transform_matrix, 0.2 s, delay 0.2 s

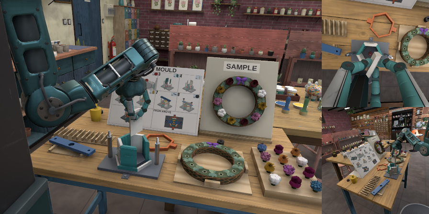R 365 -156 207, 27 -8 -96, -47 -88 -6, 11, tips 0 -18 153, 10 6 151, -11 6 150. Base. Camera -337 -325 520, 92 11 -37, 14 -99 4
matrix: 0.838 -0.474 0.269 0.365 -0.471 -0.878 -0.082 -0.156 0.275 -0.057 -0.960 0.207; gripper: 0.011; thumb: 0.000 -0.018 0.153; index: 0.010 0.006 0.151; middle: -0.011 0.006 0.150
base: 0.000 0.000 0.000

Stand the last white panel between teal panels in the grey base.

matrix: 0.795 -0.547 0.262 0.335 -0.543 -0.834 -0.097 -0.197 0.272 -0.066 -0.960 0.159; gripper: 0.000; thumb: 0.000 -0.002 0.145; index: 0.003 -0.006 0.145; middle: -0.005 -0.003 0.145
